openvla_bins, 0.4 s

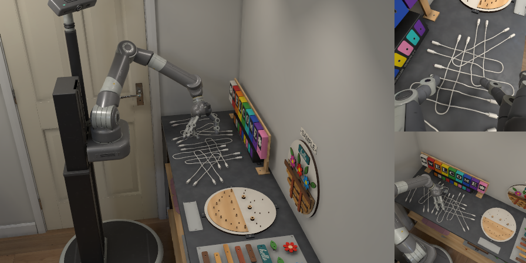R 54 11 2343, 26 97 0, -88 24 -40, 91, tips 0 -58 176, 30 125 157, 0 56 178, -30 125 157. Base. Camera 2144, -1 -86 -50

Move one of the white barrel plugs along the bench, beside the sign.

159 136 112 118 49 84 88 128 140 117 128 128 128 128 113 113 128 128 128 128 128 128
